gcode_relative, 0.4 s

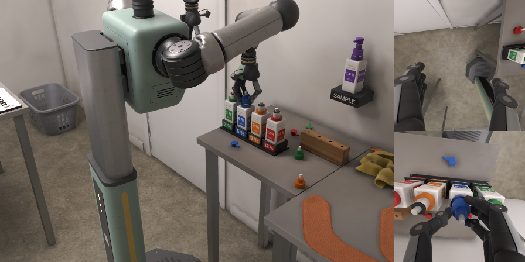R 481 47 1019, 0 0 -100, -36 93 0, 28, tips 0 -20 143, 23 18 145, 0 25 147, -23 9 143. L 442 428 1157, 0 0 -100, 0 -100 0, 126, tips 0 76 145, 23 -74 147, 0 -74 147, -23 -74 147. Base. Camera -411 -1212 1720, 41 78 -48, 88 -48 -3

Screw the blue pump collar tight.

T1 G91 G1 X-1.1 Y-0.3 Z-0.9 A0.1 B0.2 C-38.9 S13.5
T1 M100 (thumb) 0.0 -2.8 1.4
T1 M100 (index) 0.0 1.7 0.1
